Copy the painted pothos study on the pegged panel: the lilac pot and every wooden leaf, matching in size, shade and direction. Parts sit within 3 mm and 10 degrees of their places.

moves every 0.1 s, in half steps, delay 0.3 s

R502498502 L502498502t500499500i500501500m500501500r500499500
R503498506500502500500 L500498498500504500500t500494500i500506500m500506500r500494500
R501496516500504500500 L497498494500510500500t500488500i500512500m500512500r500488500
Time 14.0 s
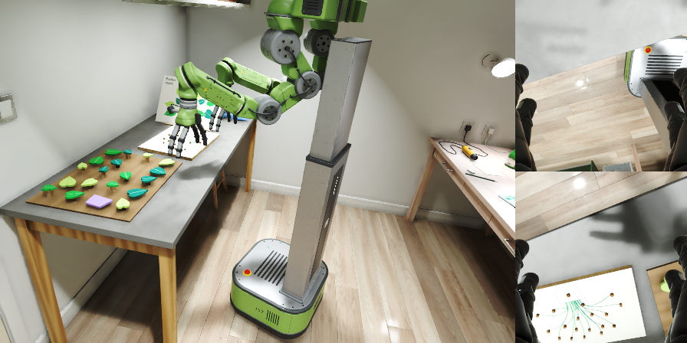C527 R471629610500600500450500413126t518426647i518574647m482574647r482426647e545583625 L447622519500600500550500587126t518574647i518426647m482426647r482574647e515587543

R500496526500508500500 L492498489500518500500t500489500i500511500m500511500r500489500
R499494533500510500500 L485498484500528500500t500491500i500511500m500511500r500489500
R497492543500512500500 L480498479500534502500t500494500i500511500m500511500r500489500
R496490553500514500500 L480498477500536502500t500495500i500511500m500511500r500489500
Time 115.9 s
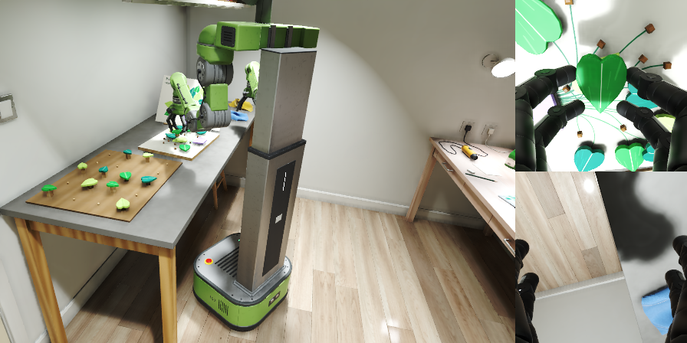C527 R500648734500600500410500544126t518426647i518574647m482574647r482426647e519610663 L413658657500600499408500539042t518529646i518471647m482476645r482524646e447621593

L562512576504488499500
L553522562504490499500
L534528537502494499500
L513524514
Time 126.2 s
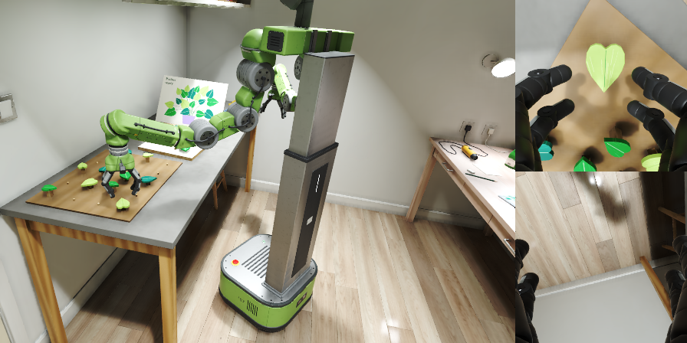C527 R537648735499600500410499544126t518426647i518574647m482574647r482426647e555610665 L392661498499600500409499458053t518535647i518465647m482465646r482535646e455615536

hold
hold
hold
hold
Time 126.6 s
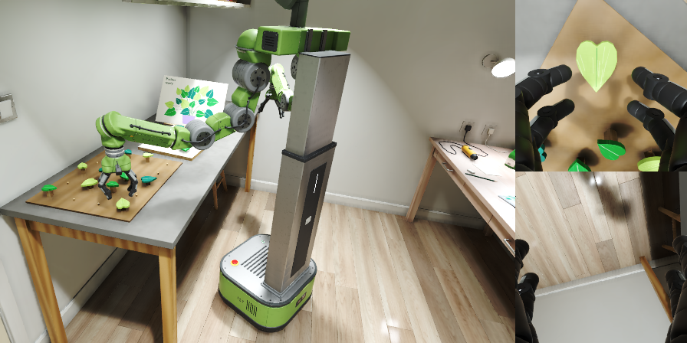C527 R535648735500600500410500544126t518426647i518574647m482574647r482426647e555610664 L390662498500600500409500458053t518535647i518465647m482465646r482535646e455615536

L500516500
L503532497
L505540496
L504538499t500497500i500503500m500503500r500498500
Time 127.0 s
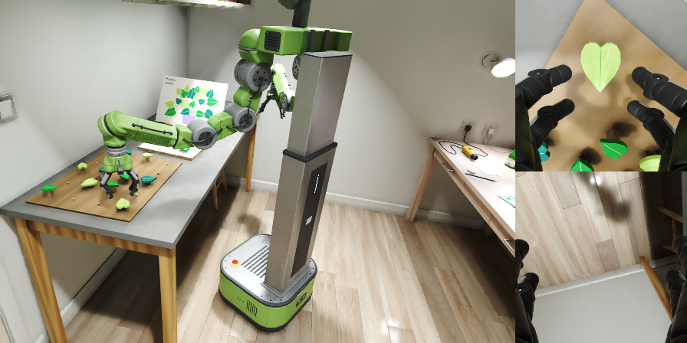C527 R535648735500600500410500544126t518426647i518574647m482574647r482426647e555610665 L390662498500600500409500458053t518535647i518465647m482465646r482535646e456616536

L503526501t500495500i500505500m500505500r500495500
L503512501t500495500i500505500
Lt500495500i500505500m500505500r500495500
L502500499i500504500m500504500r500495500
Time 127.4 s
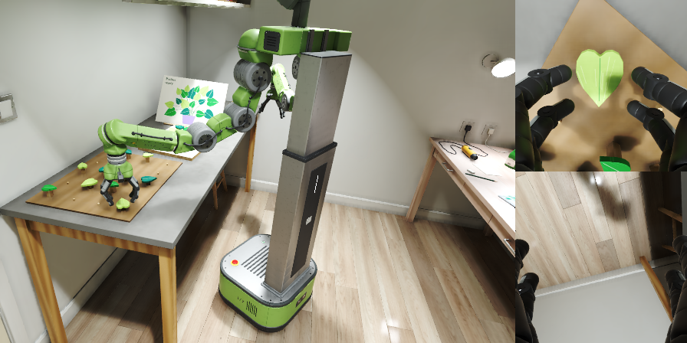C527 R536648735500600500410500544126t518426647i518574647m482574647r482426647e555610665 L391671497500600500409500458051t518533647i518466647m482467646r482534646e456619536

Lt500497499i500506498m500504499r500496499
Lm500503499
Lt500496499i500508498m500504499r500496499
L503492501i500507499
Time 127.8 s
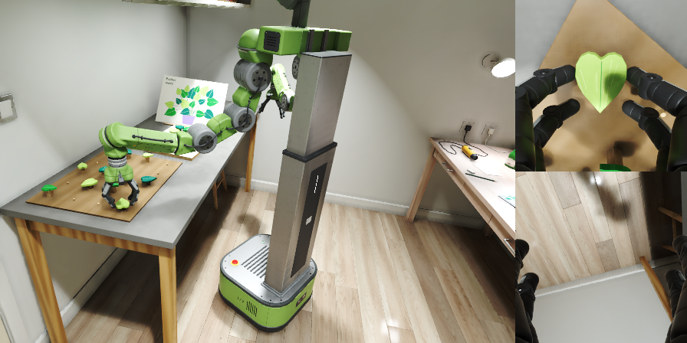C527 R535648735500600500410500544126t518426647i518574647m482574647r482426647e555610665 L390672497500600500409500458043t518529647i518470647m482472646r482528646e456619536

L503480501r500498500
L502460506500498500500
L505444513500492500500
L508444535500482500500
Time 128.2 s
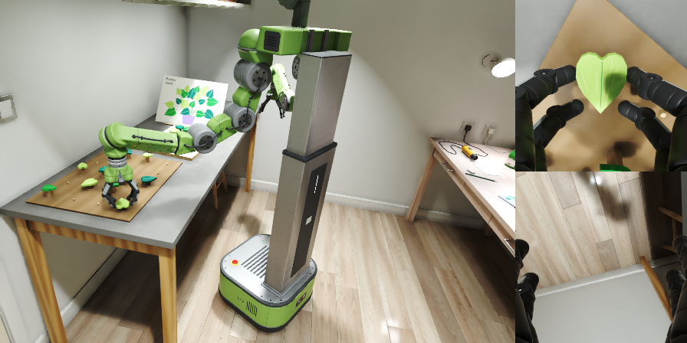C527 R535648735500600500410500544126t518426647i518574647m482574647r482426647e555610665 L391671498500600500409500458042t518529646i518471646m482476645r482525645e456619536

L510456556500472500500
L511472568499466498500
L511486570501462497500
L512496572502462499500
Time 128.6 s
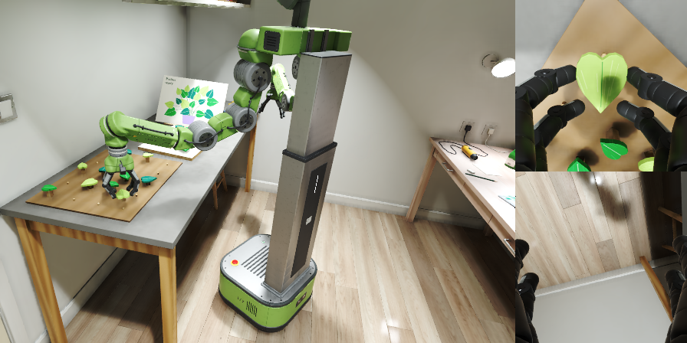C527 R535648734500600500410500544126t518426647i518574647m482574647r482426647e555610665 L391661503499600500414499449042t518529646i518471646m482476645r482524645e458617539

L511498570502462499500
L511500570502462499500
L511500570502464499500
L512500572502464499500
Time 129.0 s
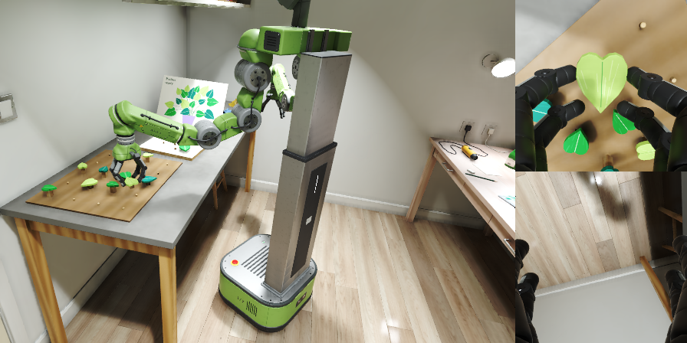C527 R535648735500600500410500544126t518426647i518574647m482574647r482426647e555610665 L393658518500600499430499428042t518529646i518471646m482476645r482524645e462620546

L512498572502462499500
L511498570502462499500
L511500570500464500500
L511500570500464500500
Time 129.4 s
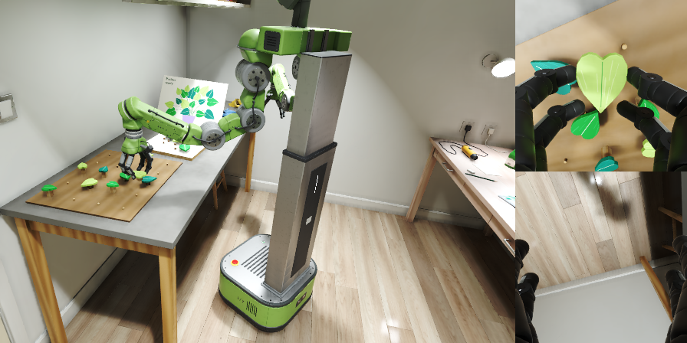C527 R536648735500600500410500544126t518426647i518574647m482574647r482426647e555610665 L395658533499600500453500412042t518529646i518471646m482476645r482524645e466623553

L511500570502464499500
L511498570502464499500
L511498570502464499500
L511498570502462499500
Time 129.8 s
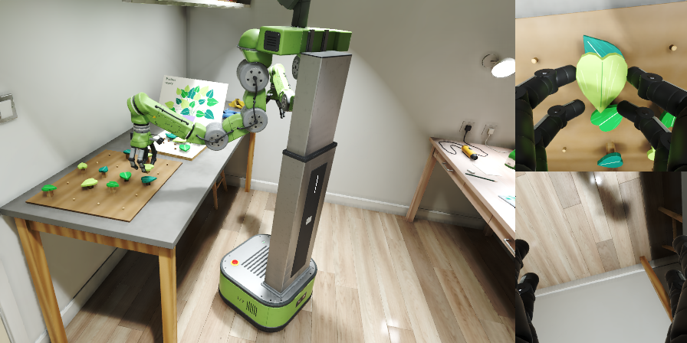C527 R536648735500600500410500544126t518426647i518574647m482574647r482426647e555610665 L397658548499600499479499402042t518529646i518471646m482476645r482524645e469624558

L511500570502462499500
L511500568502464499500
L512500568502464499500
L513500569502462499500
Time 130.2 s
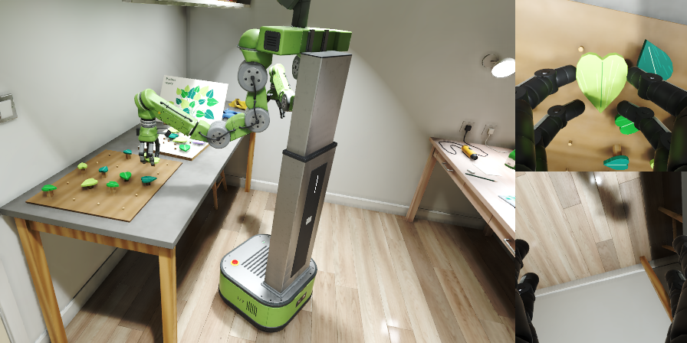C527 R536648735500600500410500544126t518426647i518574647m482574647r482426647e555610664 L399658563500600500506500400042t518529646i518471646m482476645r482524645e471624562

L511498570500462500500
L509498571500464500500
L511498570502464499500
L511498568503462501500
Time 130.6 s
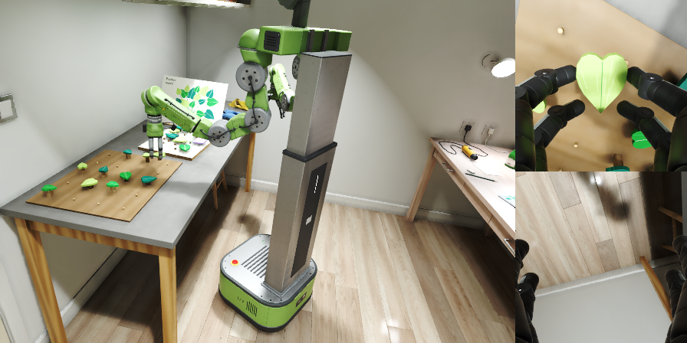C527 R536648735500600500410500544126t518426647i518574647m482574647r482426647e555610664 L402658578500600500533500406042t518529646i518471646m482476645r482524645e472623567

L511498568503462501500
L511498568502464499500
L511498570502464499500
L511498570500462500500
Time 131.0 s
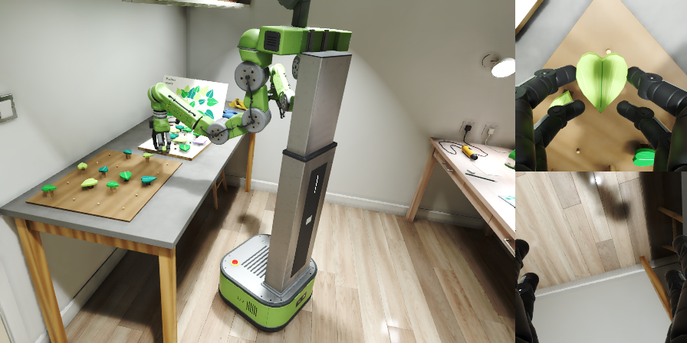C527 R536648735500600500410500544126t518426647i518574647m482574647r482426647e555610664 L403658594500600499557500418042t518529646i518471646m482476645r482524645e471623571

L511500570501462502500
L512500568503464501500
L512502566502464499500
L511512562502466499500
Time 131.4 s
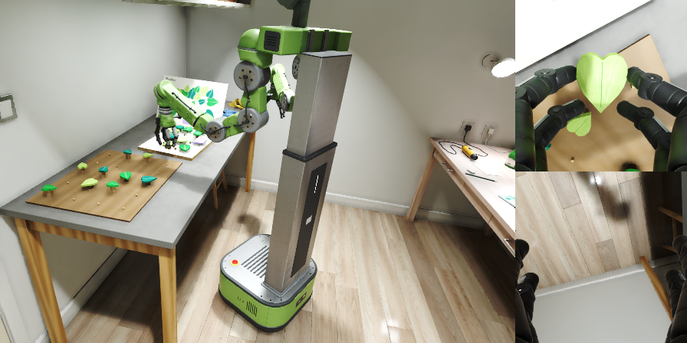C527 R536648735500600500410500544126t518426647i518574647m482574647r482426647e555610664 L405658609500600499578499437042t518529646i518471646m482476645r482524645e469623578

L509522556503470501500
L506526536503480501500
L503524516500490500500
L503514503
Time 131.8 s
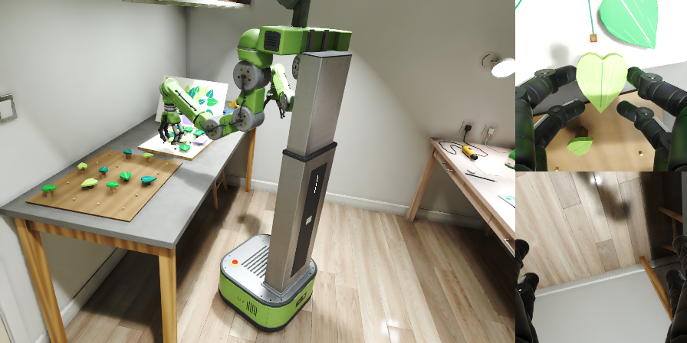C527 R536648735500600500410500544126t518426647i518574647m482574647r482426647e555610664 L407660623500600499591499459042t518529646i518471646m482476645r482524645e467626584

hold
L501498497503500501500
hold
hold
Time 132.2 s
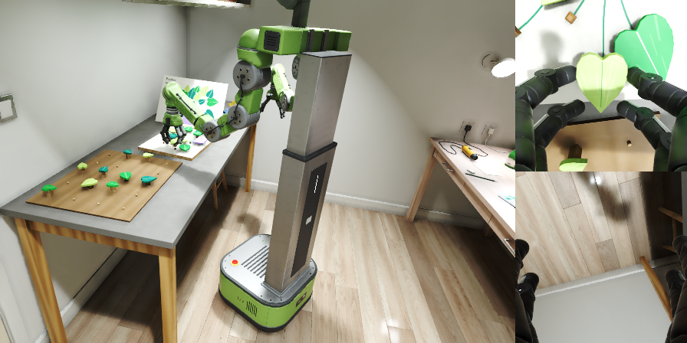C527 R536648735500600500410500544126t518426647i518574647m482574647r482426647e555610664 L408665627500600499594499465042t518529646i518471646m482476645r482524645e467628585

hold
hold
hold
L501498496
hold
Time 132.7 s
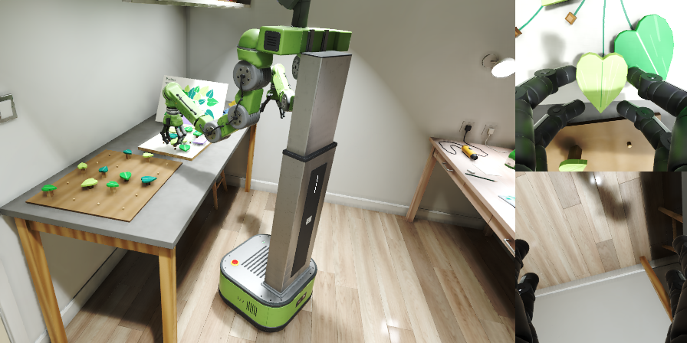C527 R536648735500600500410500544126t518426647i518574647m482574647r482426647e555610664 L408665627500600500594500465042t518529646i518471646m482476645r482524645e467629585

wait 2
L502504499497500499500
L504508499
L504508499
L501508497500500500500
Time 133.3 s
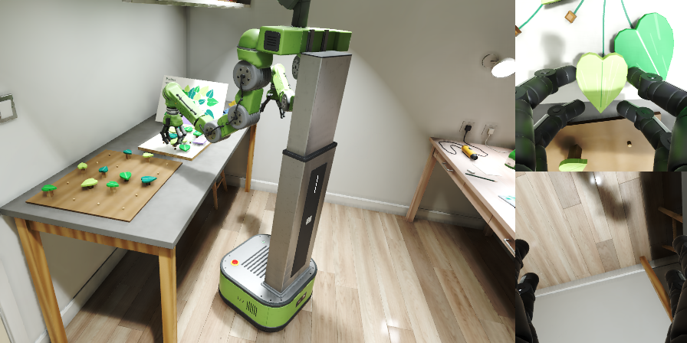C527 R536648735500600500410500544126t518426647i518574647m482574647r482426647e555610664 L408665627500600500594500465042t518529646i518471646m482476645r482524645e467628585

L501508497
L501510497
L502510499
L499510498
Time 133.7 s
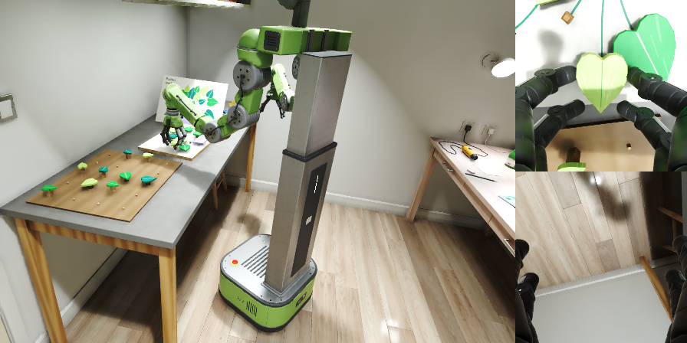C527 R536648735500600500410500544126t518426647i518574647m482574647r482426647e555610664 L408667627501600499594499465042t518529646i518471646m482476645r482524645e467629585

hold
L501504497t500495499i500505499
hold
hold
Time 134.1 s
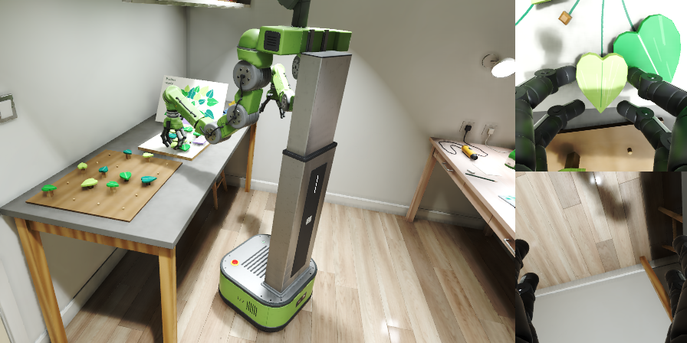C527 R536648735500600500410500544126t518426647i518574647m482574647r482426647e555610664 L408669627501600499594499465042t518530646i518472646m482476645r482524645e467630585

L501502497t500498500i500503500
L501500497t500500501i500501500
Lt500501500i500499500m500499500r500501500
L501500497t500502500i500499500m500498500r500502500
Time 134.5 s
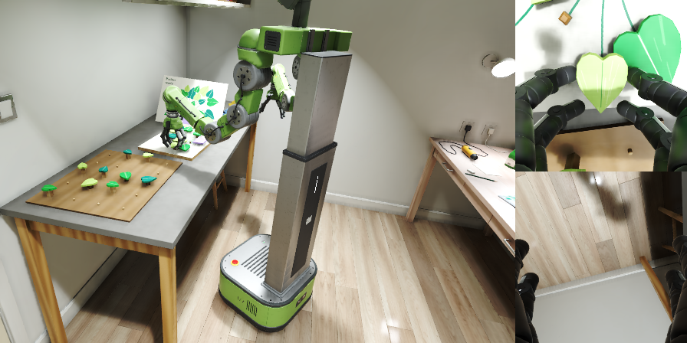C527 R536648735500600500410500544126t518426647i518574647m482574647r482426647e555610664 L408669627501600499594498465042t518529646i518471646m482476645r482524645e467630585

Lt500503500i500498500m500497500r500503500
L501496497t500504500i500497500m500496500r500504500
L501490497t500505500
L501482496t500503500
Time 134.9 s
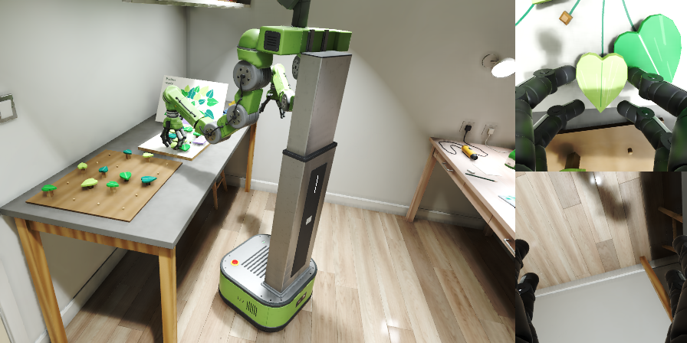C527 R536648735500600500410500544126t518426647i518574647m482574647r482426647e555610664 L408669627501600499594498465044t518530646i518470647m482475645r482525645e467630585

L500476481500504500500t500502500i500497499m500494500r500505500
L497476461500510500500i500498500m500494501r500506501
L491484431500518500500m500495501
L485492406500524500500m500497501
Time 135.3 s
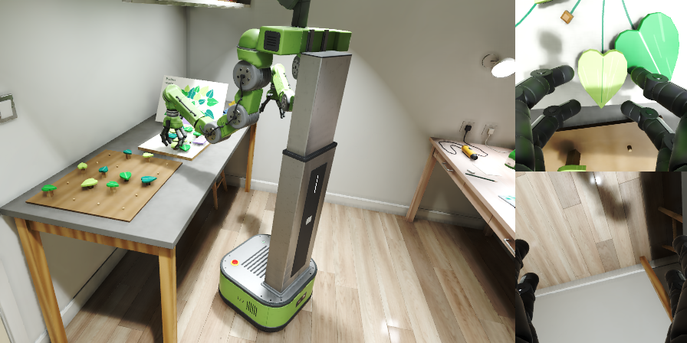C527 R536648735500600500410500544126t518426647i518574647m482574647r482426647e555610664 L408666626501600499594499465051t518535646i518467647m482472646r482529645e467629584

L484498391500528500500
L483498388500528500500r500501500
L483500388500528500500m500499500
L484500389498528501500
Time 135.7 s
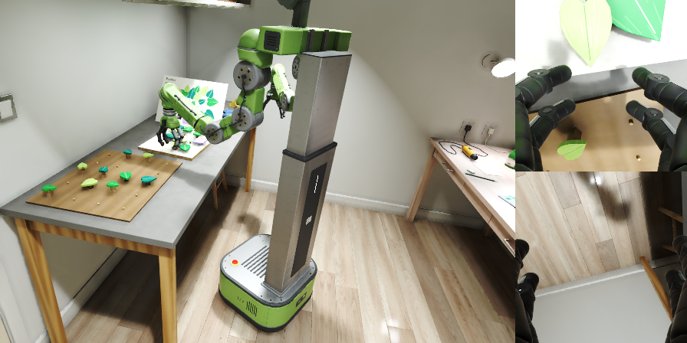C527 R536648735500600500410500544126t518426647i518574647m482574647r482426647e555610664 L406663611500600499588499452054t518535646i518465647m482466647r482534646e470628576

L483500389498530501500
L483500389497530499500
L483500389499528498500
L483500388500528500500
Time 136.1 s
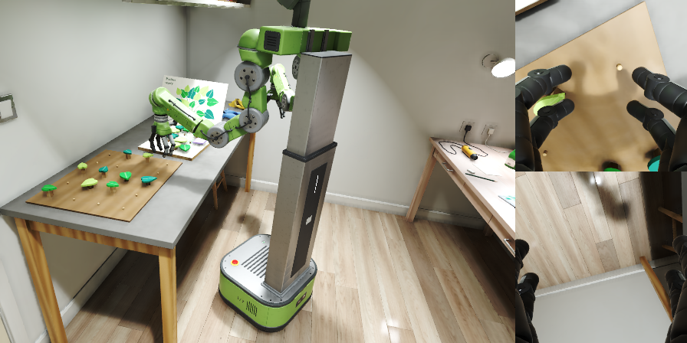C527 R536648735500600500410500544126t518426647i518574647m482574647r482426647e555610665 L402663587500600500576500435054t518535646i518465647m482465647r482535646e472627568

L483498388499530503500
L484498391498528501500
L484500398498526501500
L486504408498524501500t500498500i500501500m500501500r500499500
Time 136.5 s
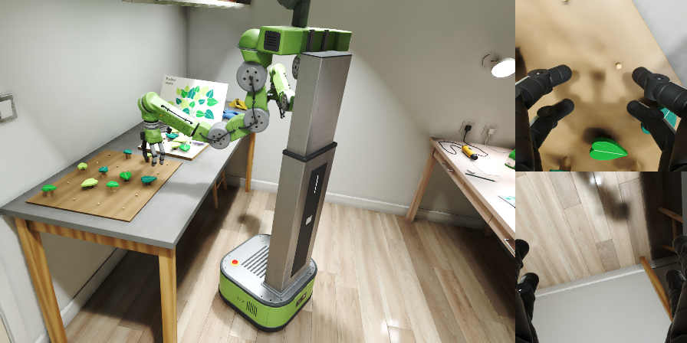C527 R536648735500600500410500544126t518426647i518574647m482574647r482426647e555610665 L399663564500600501560500420054t518535646i518465647m482465647r482535646e471625561

L490508434498518501500t500497500i500506499m500506499r500495499
L495510461498510501500t500499500i500501500m500501500r500499500
L501506483
hold
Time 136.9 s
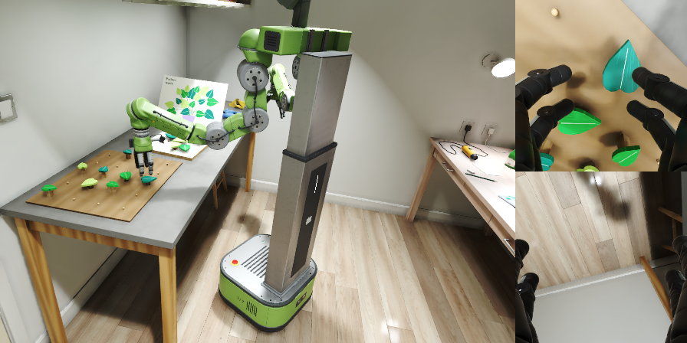C527 R536648735500600500410500544126t518426647i518574647m482574647r482426647e555610665 L395664543500600500544500410053t518535646i518466647m482465647r482534646e467623555

hold
hold
hold
hold
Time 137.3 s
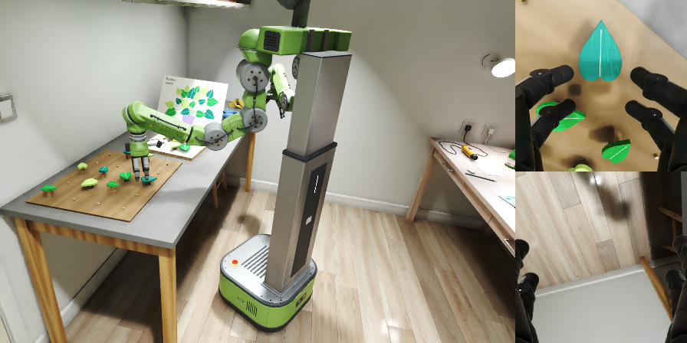C527 R536648735500600500410500544126t518426647i518574647m482574647r482426647e555610665 L395665540500600500541500409051t518534646i518467647m482466647r482533646e467623555

hold
L503498501
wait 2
L502500499
hold
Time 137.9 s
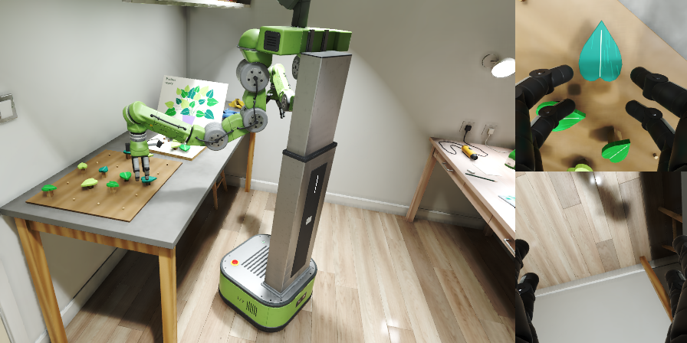C527 R536648735500600500410500544126t518426647i518574647m482574647r482426647e555610665 L395665540500600500541500409051t518534646i518467647m482466647r482533646e468623555

L500504500
L503514501
L503522501
L502526499
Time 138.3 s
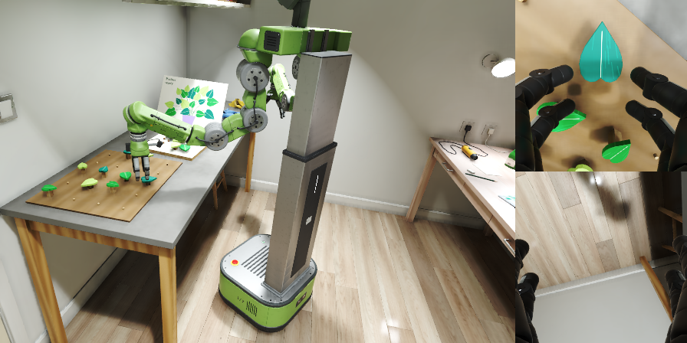C527 R536648735500600500410500544126t518426647i518574647m482574647r482426647e555610665 L395666540500600500541500409051t518534646i518467647m482466647r482533646e467624555

L502520499t500496500i500505500m500505500r500495500
L502514499
L502508499t500496500i500505500m500505500
Lt500499500i500501500m500501500r500499500
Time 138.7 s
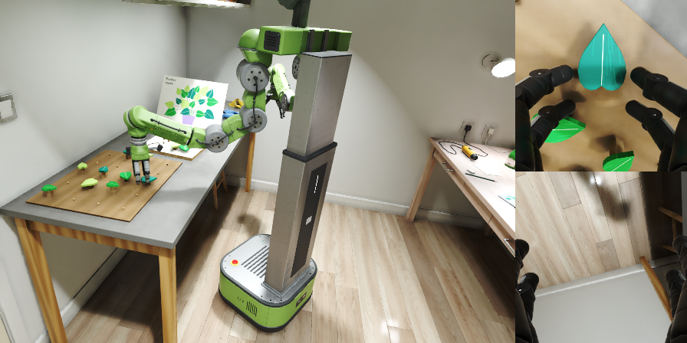C527 R536648735500600500410500544126t518426647i518574647m482574647r482426647e555610665 L395671540500600500541499409050t518533646i518467647m482467647r482533646e468626555

Lt500497500i500506499m500505499r500496499
Lr500496499
Lt500496499m500505499r500495499
Li500506499
L502496499t500496499
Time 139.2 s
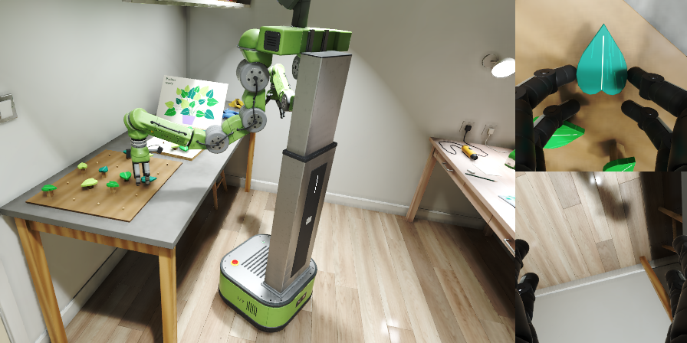C527 R536648735500600500410500544126t518426647i518574647m482574647r482426647e555610665 L395672540500600500541500409043t518530646i518471647m482473646r482527646e468627555

L502488499
L503470501500502500500
L504450507500504500500
L507442527500512500500
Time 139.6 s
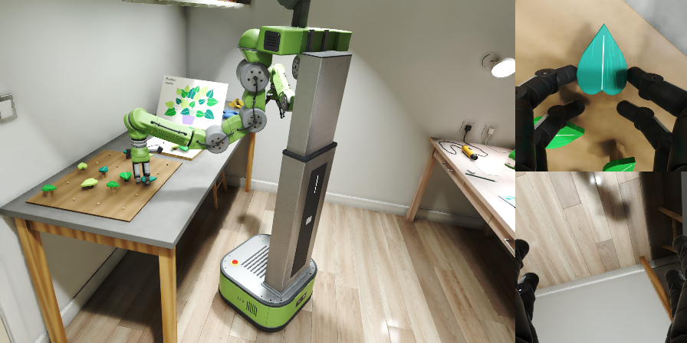C527 R536648735500600500410500544126t518426647i518574647m482574647r482426647e555610665 L395671540500600500541500409042t518530646i518472647m482476646r482524645e468626555

L514448554502524499500
L518464572502532499500
L521482581500536500500
L523494585500538500500
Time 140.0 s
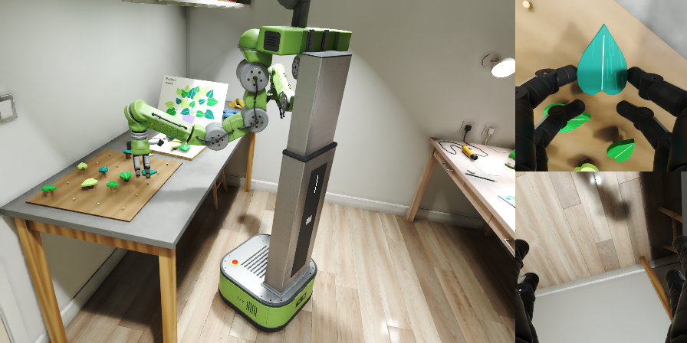C527 R536648735500600500410500544126t518426647i518574647m482574647r482426647e555610665 L396662544500600500535500406042t518530646i518472647m482476646r482524645e469621557

L523498587502538499500
L523498585502538499500
L520500584502538499500
L520500584502538499500
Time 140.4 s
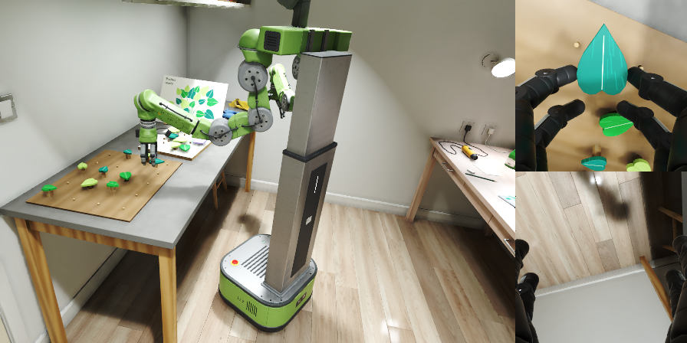C527 R536648735500600500410500544126t518426647i518574647m482574647r482426647e555610665 L400658562499600499509500400042t518530646i518472647m482476646r482524645e474620562

L523498585500538500500
L523498585500538500500
L523500585502538499500
L520500584502538499500
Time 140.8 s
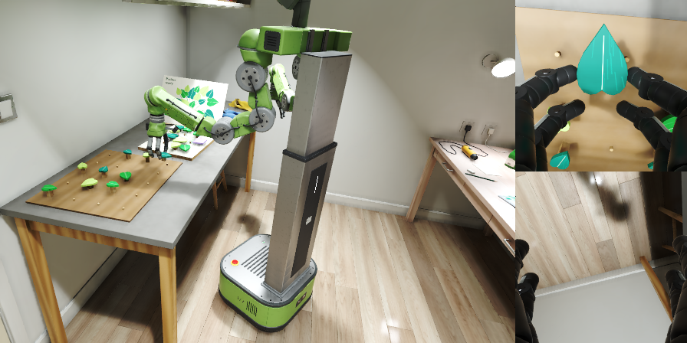C527 R536648735500600500410500544126t518426647i518574647m482574647r482426647e555610664 L404658580500600500481500402042t518530646i518472647m482476646r482524645e476620567

L522498583502538499500
L522498583502536499500
L521498586502536499500
L523500585502538499500
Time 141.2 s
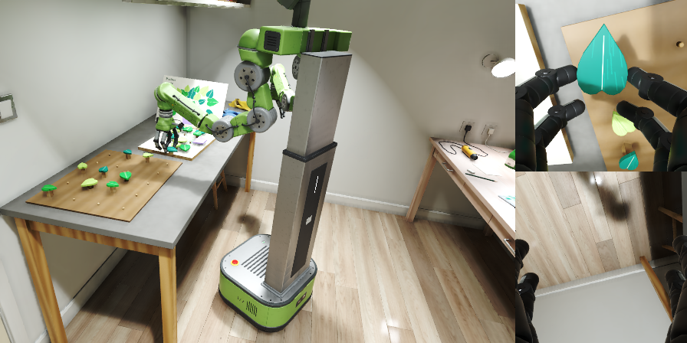C527 R536648735500600500410500544126t518426647i518574647m482574647r482426647e555610664 L409658599500600499454499411042t518530646i518472647m482476646r482524645e476620572

L522498583502538499500
L522498583502538499500
L520498584503538501500
L520498584503538501500
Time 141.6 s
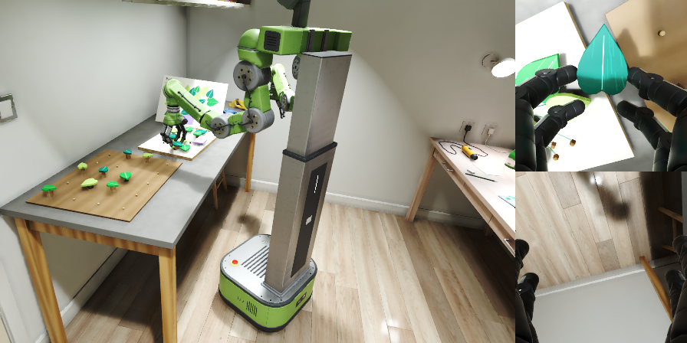C527 R536648735500600500410500544126t518426647i518574647m482574647r482426647e555610664 L413658617500600499432500427042t518530646i518472647m482476646r482524645e474618578

L522498583502538499500
L522498583502536499500
L522498583503536501500
L519506580503536501500
